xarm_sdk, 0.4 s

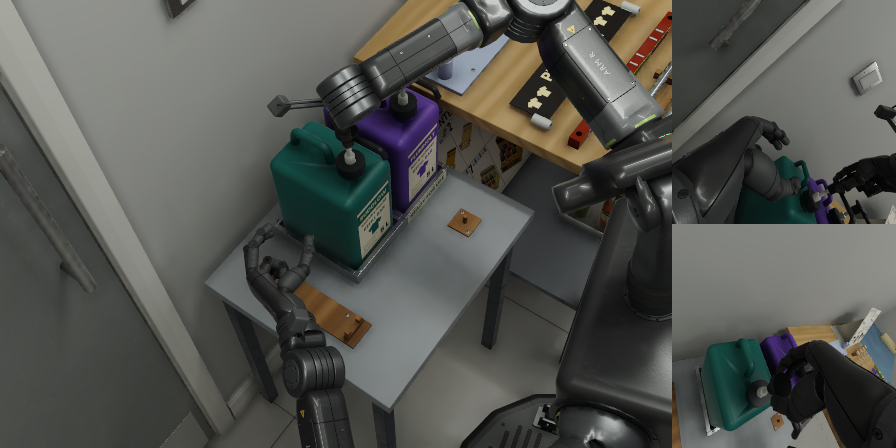R 556 -228 350, -1 -1 -100, 46 -89 0, 31, tips 14 23 124, 25 68 125, 6 69 124, -11 43 56, -22 42 51. L 561 -13 330, 13 -99 0, -99 -13 0, 50, tips 15 -14 124, 24 -79 126, 6 -80 126, -10 -40 66, -21 -39 60. Base. Camera 127 541 1397, 29 -47 -83, -91 -41 -8
right.set_servo_cartesian([556.2, -228.1, 350.4, 179.9, 0.7, 27.2])
right.set_gripper_position(274)
right.move_thumb(14.0, 22.7, 124.1)
right.move_index(24.8, 67.9, 125.1)
right.move_middle(5.8, 69.3, 124.0)
right.move_ring(-10.6, 43.0, 56.0)
right.move_little(-22.4, 42.0, 50.8)
left.set_servo_cartesian([560.8, -12.8, 329.7, 102.0, -89.9, -4.7])
left.set_gripper_position(444)
left.move_thumb(15.0, -14.2, 124.3)
left.move_index(23.6, -79.2, 125.6)
left.move_middle(6.5, -79.5, 125.5)
left.move_ring(-10.0, -40.3, 65.8)
left.move_little(-21.2, -39.4, 59.5)
base.move(0.0, 0.0, 0.0)

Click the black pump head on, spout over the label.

right.set_servo_cartesian([556.1, -229.3, 352.7, 180.0, 1.0, 25.7])
right.set_gripper_position(144)
right.move_thumb(20.1, 63.8, 107.1)
right.move_index(21.7, 47.9, 118.3)
right.move_middle(5.3, 49.6, 115.8)
right.move_ring(-10.8, 43.3, 56.3)
right.move_little(-21.3, 41.8, 51.4)
left.set_servo_cartesian([562.3, -13.2, 329.6, 127.4, -89.8, -30.0])
left.set_gripper_position(446)
left.move_thumb(15.1, -13.8, 124.3)
left.move_index(23.5, -79.0, 125.5)
left.move_middle(6.4, -79.3, 125.5)
left.move_ring(-10.0, -40.2, 65.7)
left.move_little(-20.9, -39.4, 59.6)
base.move(0.2, -0.1, 0.0)
